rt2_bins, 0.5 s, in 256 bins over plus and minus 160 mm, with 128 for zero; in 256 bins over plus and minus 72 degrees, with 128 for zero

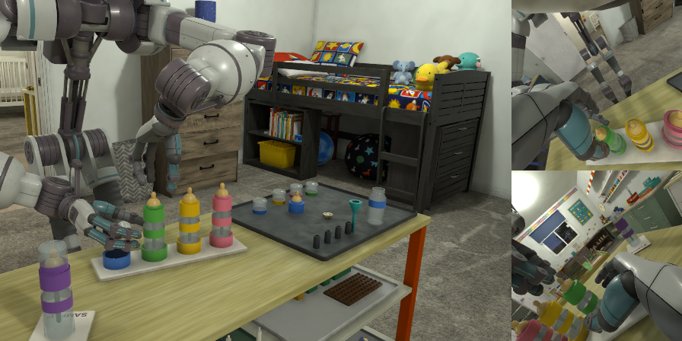R 570 -171 82, 65 72 -25, 74 -67 -1, 73, tips 21 12 153, 29 105 154, 6 105 154. L 599 -126 198, 0 0 -100, 100 3 0, 67, tips 22 -14 153, 30 -102 155, 6 -102 155. Base. Camera 1442 -705 509, -66 70 -27, 72 69 4

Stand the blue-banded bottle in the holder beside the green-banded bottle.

0 87 48 137 128 128 129 100 128 129 128 128 128 128 128 128 128 150 184 152 128 128 161 108 128 128 128 128 128 128 128 128 128 128 128 128
